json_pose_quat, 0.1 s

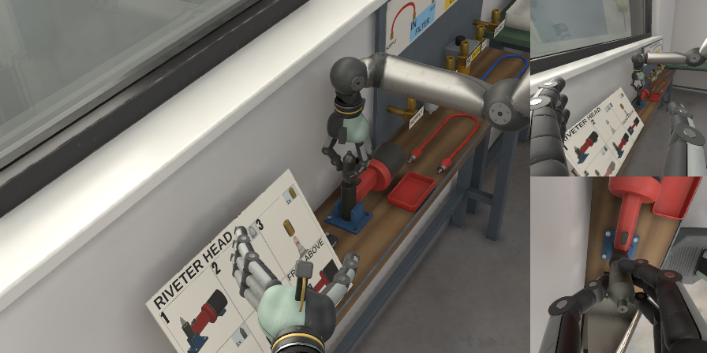R 601 -254 164, 1 1 -100, -100 -9 -1, 22, tips 0 -18 145, 23 7 144, 0 22 147, -23 8 143. L 465 334 484, 41 -91 -7, -90 -39 -21, 126, tips 0 76 145, 23 -74 147, 0 -74 147, -23 -74 147. Base. Camera 190 906 1127, 37 -69 -62, -91 -42 -8
{"right": {"position": [0.601, -0.254, 0.164], "rotation": [0.004, -0.738, 0.675, -0.001], "gripper": 0.022, "thumb": [0.000, -0.018, 0.145], "index": [0.023, 0.007, 0.144], "middle": [0.000, 0.022, 0.147], "ring": [-0.023, 0.008, 0.143]}, "left": {"position": [0.465, 0.334, 0.484], "rotation": [0.307, 0.568, -0.460, 0.609], "gripper": 0.126, "thumb": [0.000, 0.076, 0.145], "index": [0.023, -0.074, 0.147], "middle": [0.000, -0.074, 0.147], "ring": [-0.023, -0.074, 0.147]}, "base": [0.000, 0.000, 0.000]}

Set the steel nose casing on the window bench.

{"right": {"position": [0.599, -0.257, 0.168], "rotation": [0.004, -0.597, 0.802, -0.004], "gripper": 0.007, "thumb": [0.000, -0.006, 0.140], "index": [0.023, 0.009, 0.144], "middle": [0.000, 0.005, 0.142], "ring": [-0.023, 0.009, 0.144]}, "left": {"rotation": [0.306, 0.568, -0.460, 0.609]}}
